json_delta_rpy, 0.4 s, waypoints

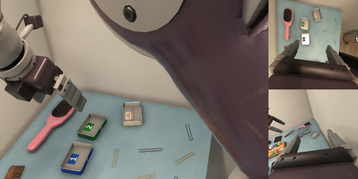R 477 -70 1158, 70 51 -50, 55 -83 -9, 94. L 499 296 1050, 21 -38 -90, -75 -65 10, 94. Camera 29 318 1404, 74 -29 -61, -41 -91 -5

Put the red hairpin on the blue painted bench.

{"right": {"position": {"x": -0.2, "y": -0.3, "z": -30.4}, "rotation": {"roll": 0.0, "pitch": -0.1, "yaw": 0.0}}, "left": {"position": {"x": -0.3, "y": -0.3, "z": -30.3}}}
